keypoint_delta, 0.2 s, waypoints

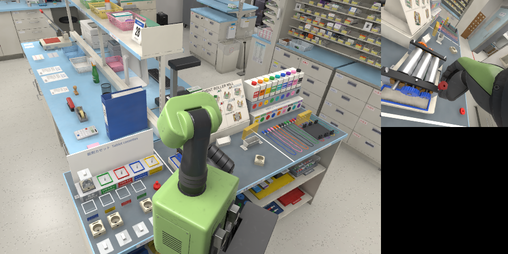R 53 1051 1176, 0 100 0, 93 0 37, 21, tips 15 29 124, 23 65 125, 6 66 125, -10 43 56. Base. Camera 1209, 3 58 81, 100 -5 0

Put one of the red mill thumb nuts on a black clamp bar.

R500506500514500505486500494t500506499i499497499m500498499r500500500 B500500500
